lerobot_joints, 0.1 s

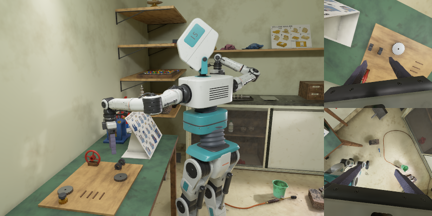R joints 168 82 -135 118 -66 115 -143, 300 -400 339, 0 0 -100, 0 -100 0, 128. L joints 85 126 -91 112 -89 84 -120, 171 593 137, 0 0 -100, -96 28 0, 83. Torso joints 386. Base. Camera -958 1050 659, 79 -56 -24, -58 -81 -2
{"right_j1.pos": 168.3, "right_j2.pos": 82.3, "right_j3.pos": -134.5, "right_j4.pos": 117.5, "right_j5.pos": -65.7, "right_j6.pos": 115.2, "right_j7.pos": -143.1, "right_grip.pos": 100, "left_j1.pos": 84.8, "left_j2.pos": 125.9, "left_j3.pos": -90.8, "left_j4.pos": 112.4, "left_j5.pos": -88.8, "left_j6.pos": 84.1, "left_j7.pos": -120.0, "left_grip.pos": 65, "t1.pos": 386.2, "forward.pos": 0.0, "left.pos": 0.0, "turn_left.pos": 0.0}

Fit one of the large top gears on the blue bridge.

{"right_j1.pos": 168.4, "right_j2.pos": 82.1, "right_j3.pos": -134.4, "right_j4.pos": 117.4, "right_j5.pos": -65.5, "right_j6.pos": 115.3, "right_j7.pos": -143.0, "right_grip.pos": 100, "left_j1.pos": 84.8, "left_j2.pos": 133.6, "left_j3.pos": -96.0, "left_j4.pos": 112.6, "left_j5.pos": -90.1, "left_j6.pos": 80.2, "left_j7.pos": -123.1, "left_grip.pos": 67, "t1.pos": 385.0, "forward.pos": 0.0, "left.pos": 0.0, "turn_left.pos": 0.0}
